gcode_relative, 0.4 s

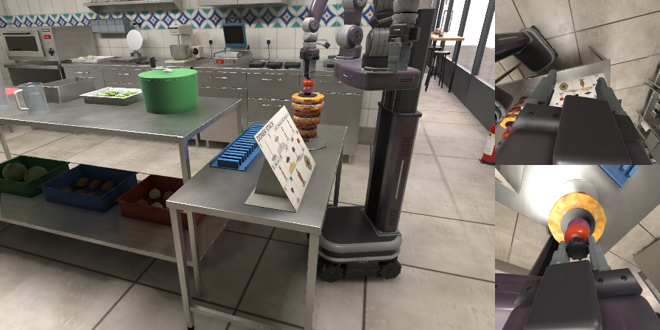R 269 -113 1055, -1 0 -100, 35 -94 0, 40. L 125 478 1167, 2 10 -100, 71 70 8, 77. Base. Camera 651 1520 1328, -4 -91 -41, -100 5 -3

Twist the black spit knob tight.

T1 G91 G1 X-0.1 Y0.0 Z-1.0 A-0.3 B-0.2 C-51.4 S36.7
